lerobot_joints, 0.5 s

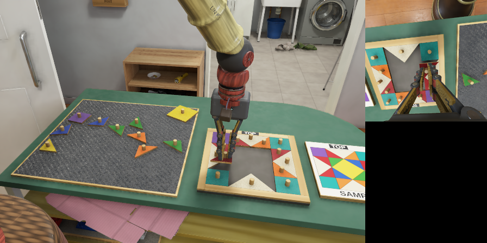R joints 38 28 32 80 0 40 -37, 524 -380 921, 0 0 -100, 1 100 0, 9. Torso joints 287. Camera -115 -404 1430, 82 19 -55, 22 -98 -1
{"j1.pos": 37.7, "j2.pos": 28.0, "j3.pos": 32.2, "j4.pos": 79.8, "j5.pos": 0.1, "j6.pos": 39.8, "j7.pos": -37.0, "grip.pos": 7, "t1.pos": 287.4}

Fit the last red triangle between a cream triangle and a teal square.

{"j1.pos": 37.6, "j2.pos": 30.3, "j3.pos": 33.0, "j4.pos": 78.9, "j5.pos": 0.2, "j6.pos": 37.6, "j7.pos": -37.0, "grip.pos": 5, "t1.pos": 287.4}
